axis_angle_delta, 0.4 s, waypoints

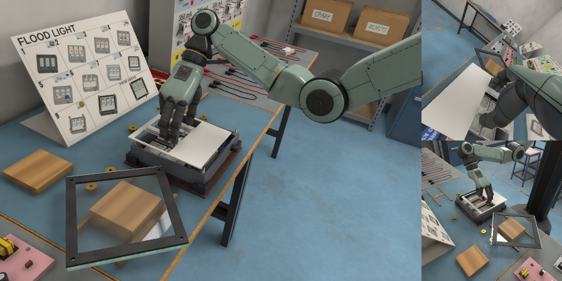R 654 109 104, 0 3 -100, -17 98 3, 74, tips 20 10 149, 31 104 150, 8 104 150, -13 51 68. Base. Camera 219 691 576, 42 -71 -57, -81 -58 13

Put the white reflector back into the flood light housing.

position: 0.7 -3.6 -1.5; rotation: -0.98 0.09 -0.18 0.3; gripper: 6.0; thumb: 0.1 2.3 -0.2; index: -0.1 -1.1 0.0; middle: -0.1 -1.2 -0.1; ring: 0.0 0.0 0.0
base: 0.0 0.0 0.0
